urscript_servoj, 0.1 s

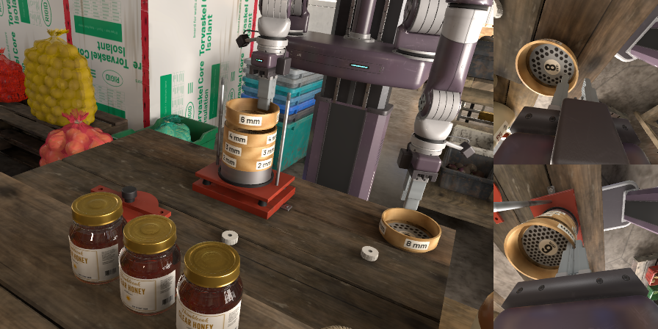R joints -20 13 37 110 0 20 -69, 347 -82 976, 0 0 -100, -100 2 0, 4. L joints 22 17 78 82 3 3 -94, 293 280 824, 0 0 -100, -94 -35 0, 28. Torso joints 789. Base. Camera 1164 325 1241, -80 -43 -42, -51 86 9
servoj([-0.3554, 0.2262, 0.6497, 1.9152, 0.0046, 0.3515, -1.2039]) # right
rq_move(245) # right
servoj([0.3762, 0.2903, 1.3648, 1.4356, 0.0439, 0.0526, -1.6375]) # left
rq_move(178) # left
set_torso([0.789])
set_base([0.000, 0.000, 0.0000])

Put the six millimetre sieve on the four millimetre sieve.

servoj([-0.3559, 0.2387, 0.6580, 1.9094, 0.0036, 0.3343, -1.2026]) # right
rq_move(255) # right
servoj([0.3761, 0.2911, 1.3643, 1.4353, 0.0429, 0.0527, -1.6362]) # left
set_base([0.000, 0.000, -0.0003])
